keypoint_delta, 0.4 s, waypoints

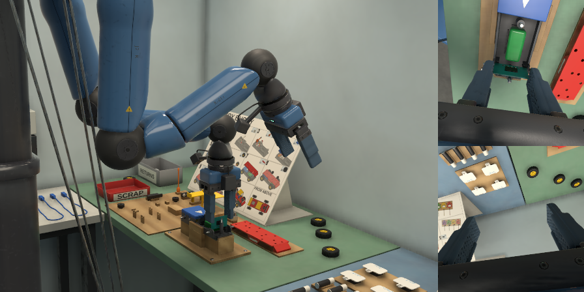R 185 301 1232, 45 86 22, -45 0 89, 94. L 13 501 1388, 0 100 0, 82 0 57, 48. Base. Camera 595, 1 23 97, 100 -2 0

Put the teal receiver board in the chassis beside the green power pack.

R500500500 L499510500492500494509500505 B500500500
